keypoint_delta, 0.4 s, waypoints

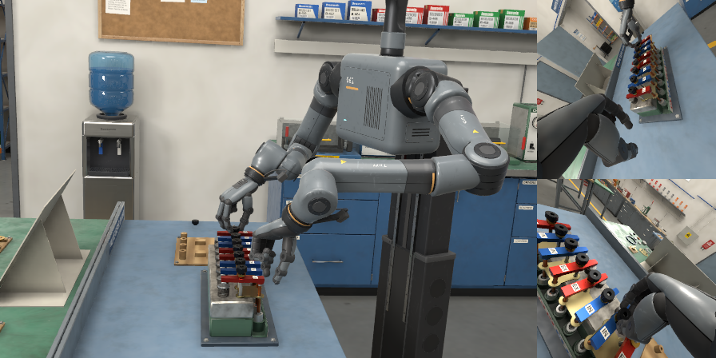R -63 539 1690, 0 100 0, -90 0 -44, 17, tips 16 30 123, 25 65 124, 6 63 124, -13 41 59. L 31 502 1263, -13 98 -11, 66 0 -75, 13, tips 16 -26 123, 25 -67 125, 6 -43 74, -13 -40 67. Base. Camera 719, 1 23 97, 100 -5 0

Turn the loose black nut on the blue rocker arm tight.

R499500497487501478511500526t502510497i500495499m500496499r500502497 L499500500504501496498501503t500500500i500500500m500500500r500500500 B500500500
